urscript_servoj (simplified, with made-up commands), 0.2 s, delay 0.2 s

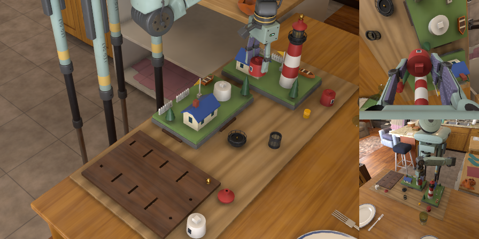R joints -75 105 68 119 66 101 61, 600 81 187, 0 0 -100, -94 34 0, 51. Torso joints 586. Base. Camera 1171 -940 996, -49 55 -68, 75 66 0
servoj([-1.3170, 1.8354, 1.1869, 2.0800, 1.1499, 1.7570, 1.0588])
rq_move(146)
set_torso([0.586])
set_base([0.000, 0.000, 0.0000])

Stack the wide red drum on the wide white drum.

servoj([-1.3445, 1.8335, 1.1263, 2.2482, 1.0811, 1.7355, 1.4679])
rq_move(155)
